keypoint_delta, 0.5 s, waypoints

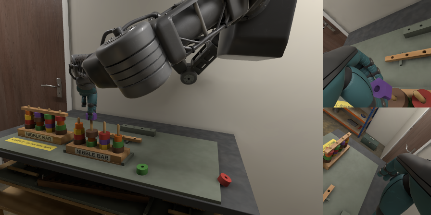R -143 -3 954, 0 100 0, -96 0 26, 96, tips 15 -12 123, 21 106 124, 4 106 125, -13 107 122. L -268 219 707, -3 100 -2, 29 -1 -96, 31, tips 15 -23 124, 24 -69 125, 6 -69 125, -10 -43 56. Base. Camera 400, 2 23 97, 100 -7 0

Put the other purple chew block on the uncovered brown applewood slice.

R500500500 L501546500495500514504499486t500497499i500501500m500501499r500500500 B500500500
